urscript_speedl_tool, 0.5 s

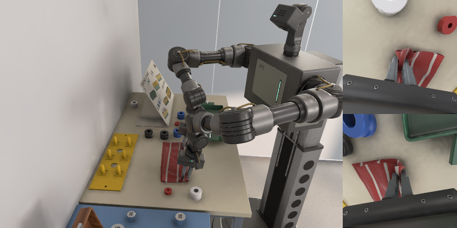R 73 824 1122, -21 98 0, 98 21 -3, 7. L 64 823 900, -20 98 1, -98 -20 4, 11. Base. Camera 838, 0 49 87, 100 0 0

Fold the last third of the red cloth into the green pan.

speedl(in_tool([0.000, 0.000, -0.004, -0.01, 0.00, 0.02]), a=5) # right
rq_move(243) # right
speedl(in_tool([0.000, 0.000, -0.003, 0.00, -0.01, 0.02]), a=5) # left
rq_move(242) # left
set_base([0.000, 0.000, 0.000])
